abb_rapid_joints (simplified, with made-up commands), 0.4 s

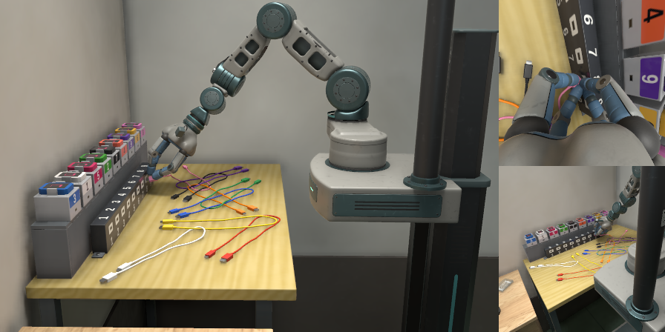R joints 88 -75 41 108 -24 -5 41, 603 -152 64, 63 27 -73, 58 -78 22, 11, tips 0 -20 156, 7 0 157, 0 10 159, -9 0 157. Torso joints 588. Base. Camera 267 1257 479, 5 -96 -27, -100 -5 0
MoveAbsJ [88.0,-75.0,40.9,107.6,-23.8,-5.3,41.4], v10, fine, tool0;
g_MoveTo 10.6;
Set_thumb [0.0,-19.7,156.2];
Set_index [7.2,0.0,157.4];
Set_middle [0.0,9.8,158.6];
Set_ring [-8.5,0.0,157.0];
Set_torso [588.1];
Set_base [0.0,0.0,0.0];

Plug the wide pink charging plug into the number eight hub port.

MoveAbsJ [90.5,-74.7,37.8,110.7,-28.3,-7.8,47.2], v80, fine, tool0;
g_MoveTo 0.0;
Set_thumb [0.0,0.5,144.0];
Set_index [-26.4,0.0,130.6];
Set_middle [0.0,-26.5,130.7];
Set_ring [25.1,0.0,131.2];
Set_base [0.1,0.0,0.0];
